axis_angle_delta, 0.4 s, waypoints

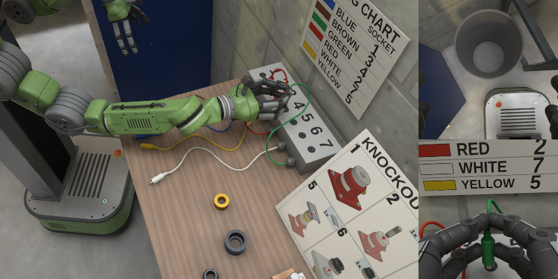R 782 -133 131, 88 46 -13, 46 -89 -1, 0, tips 18 -5 146, 18 6 147, -18 11 146, -18 -13 146. L 328 188 8, 34 -1 -94, -6 -100 -1, 126, tips 18 74 147, 18 -74 147, -18 -74 147, -18 74 147. Camera 633 -720 777, -3 56 -83, 100 8 2

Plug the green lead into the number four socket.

right position: 1.4 0.6 -1.6; rotation: 0.38 -0.84 -0.38 10.3; thumb: 0.1 2.5 -1.6; index: 0.0 -3.6 -2.6; middle: 0.0 -3.3 -2.1; ring: 0.0 3.4 -2.0
left position: 0.0 0.0 0.0; rotation: -0.20 -0.30 -0.93 0.1
